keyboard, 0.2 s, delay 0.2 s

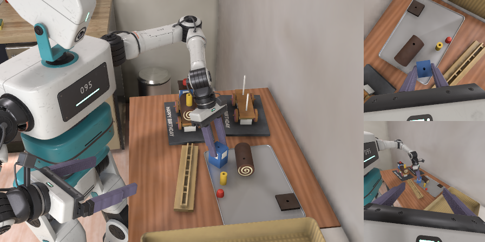R -169 609 610, 63 35 69, 75 -4 -66, 128. L 110 865 984, 25 94 -24, -69 0 -73, 44. Base. Camera 929, -1 60 80, 100 2 0

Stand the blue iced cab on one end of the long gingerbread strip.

L> d1 r16 w4 x1
